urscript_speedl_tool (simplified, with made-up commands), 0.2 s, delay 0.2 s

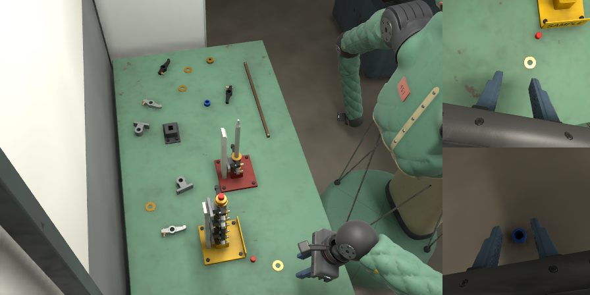R 687 1943 1596, -2 69 72, 100 0 2, 43. L 205 1095 407, -42 90 7, 15 0 99, 40. Base. Camera 1981, 0 82 58, 100 0 0

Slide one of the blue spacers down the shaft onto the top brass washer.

right: speedl(in_tool([-0.014, -0.001, 0.018, 0.00, 0.00, 0.00]), a=5)
right: rq_move(156)
left: speedl(in_tool([0.000, 0.000, 0.000, 0.00, 0.00, 0.00]), a=5)
left: rq_move(163)
set_base([0.000, 0.000, 0.00])
